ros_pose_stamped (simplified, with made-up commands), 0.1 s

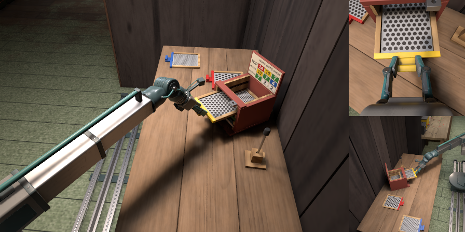R 638 765 132, 56 36 -75, 54 -84 -1, 39. Base. Camera 618 -25 868, -8 71 -70, 99 11 -1
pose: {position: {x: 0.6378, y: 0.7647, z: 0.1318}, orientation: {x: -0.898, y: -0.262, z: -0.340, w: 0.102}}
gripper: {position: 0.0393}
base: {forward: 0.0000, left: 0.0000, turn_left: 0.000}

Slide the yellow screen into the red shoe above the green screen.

pose: {position: {x: 0.6812, y: 0.7924, z: 0.1318}, orientation: {x: -0.896, y: -0.263, z: -0.343, w: 0.104}}
gripper: {position: 0.0298}
base: {forward: 0.0000, left: 0.0002, turn_left: 0.000}
